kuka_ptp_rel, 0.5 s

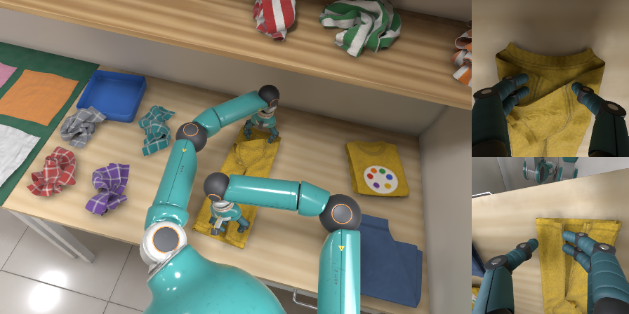R joints 148 11 -82 94 115 -91 6, 285 145 871, 3 -21 -98, -27 94 -21, 37, tips 0 -28 146, 12 27 147, -12 27 147. L joints 115 56 -74 56 -88 91 -50, 674 275 803, 0 1 -100, 25 -97 -1, 68, tips 0 43 146, 12 -42 147, -12 -42 147. Torso joints 318. Base. Camera -34 -20 1842, 47 26 -84, 56 -83 6

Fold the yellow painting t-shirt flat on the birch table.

R: GRIP(37.5)
L: PTP_REL {A1 -0.33, A2 -0.05, A3 -0.04, A4 0.03, A5 -0.08, A6 -0.35, A7 0.00}
L: GRIP(75.4)
L: SET_thumb({thumb_x 0.0, thumb_y 2.3, thumb_z 0.0})
L: SET_index({index_x 0.0, index_y -2.2, index_z 0.0})
L: SET_middle({middle_x 0.0, middle_y -2.2, middle_z 0.0})
